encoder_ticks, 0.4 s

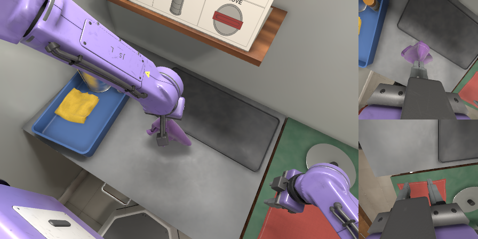R joints 98 67 63 111 -68 -79 -30, 455 -289 152, -1 9 -100, 100 9 0, 46. L joints 147 1 31 117 -43 -42 104, 456 91 250, 24 10 -96, 38 -93 0, 2. Torso joints 834. Base. Camera 219 -79 798, 40 22 -89, 55 -84 4
3162,2808,2762,3306,1280,1144,1702,46,3721,2056,2406,3378,1558,1572,3227,2,834,0,0,2048

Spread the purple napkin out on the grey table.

3162,2807,2762,3306,1279,1144,1703,46,3772,2085,2514,3372,1669,1458,3183,0,834,0,0,2048
